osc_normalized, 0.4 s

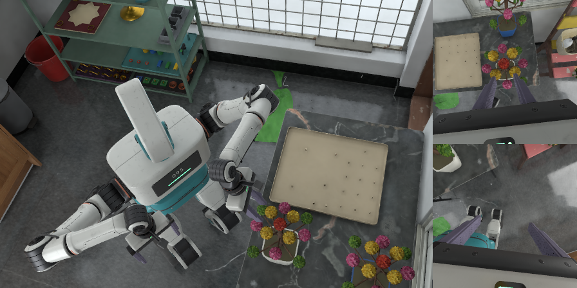R 300 -199 329, 0 0 -100, 0 -100 0, 128. L 456 108 398, 30 20 -93, 58 -82 1, 46. Base. Camera 865 -186 1671, -47 23 -85, 63 76 -14

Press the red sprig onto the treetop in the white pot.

[0.000, 0.000, 0.000, 0.000, 0.000, 0.000, -1.00, -0.082, -0.061, 0.078, 0.000, 0.000, 0.000, 0.28, 0.000, 0.000, 0.000]
